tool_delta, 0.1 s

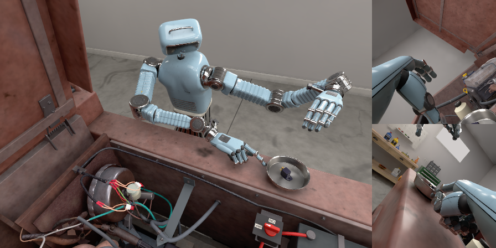R 184 737 547, 29 93 -24, 73 -38 -57, 0, tips 34 119 86, 32 167 127, 6 63 69, -9 58 63, -22 58 57. L 390 546 548, -39 80 -46, 51 60 61, 108, tips 16 -22 127, 25 -156 128, 7 -155 127, -12 -156 123, -28 -156 103. Camera 1633, -5 68 73, 100 8 0

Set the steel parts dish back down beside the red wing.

R501511507500500500500t500500500i500500500m500499500r500500500l501500500 L500500500500500500499t500500500i500500500m500500500r500500500l500500500
